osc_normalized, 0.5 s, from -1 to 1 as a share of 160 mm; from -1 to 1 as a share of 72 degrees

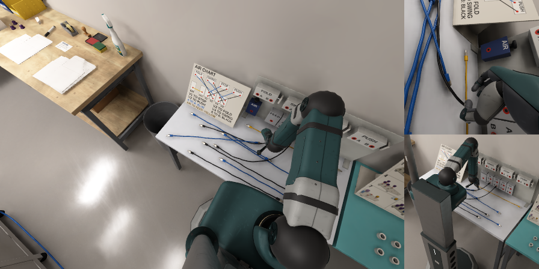R 565 81 903, 25 -35 -90, 75 66 -4, 13, tips 17 27 107, 17 67 108, 7 43 74. Base. Camera -6 205 1846, 38 22 -90, 50 -86 0

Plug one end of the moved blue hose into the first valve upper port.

[-0.017, 0.035, -0.025, 0.025, -0.013, -0.018, 0.72, 0.000, 0.000, 0.000, 0.000, 0.000, 0.000, 0.000, 0.000, 0.000, 0.000, 0.000, 0.000]
